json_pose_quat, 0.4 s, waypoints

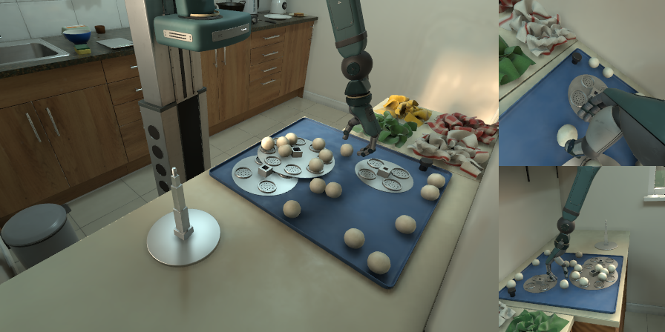R 606 30 59, -30 19 -93, 91 -25 -34, 48, tips 15 15 124, 21 78 125, 4 79 125. Base. Camera 701 -770 494, -40 70 -59, 85 52 3
{"arm": {"position": [0.606, 0.030, 0.059], "rotation": [0.169, -0.787, -0.590, 0.065], "gripper": 0.048, "thumb": [0.015, 0.015, 0.124], "index": [0.021, 0.078, 0.125], "middle": [0.004, 0.079, 0.125]}, "base": [0.000, 0.000, 0.000]}

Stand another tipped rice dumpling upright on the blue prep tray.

{"arm": {"position": [0.594, 0.035, 0.033], "rotation": [0.170, -0.787, -0.590, 0.064], "gripper": 0.037, "thumb": [0.015, 0.021, 0.124], "index": [0.021, 0.073, 0.125], "middle": [0.004, 0.074, 0.125]}, "base": [0.000, 0.000, -0.001]}
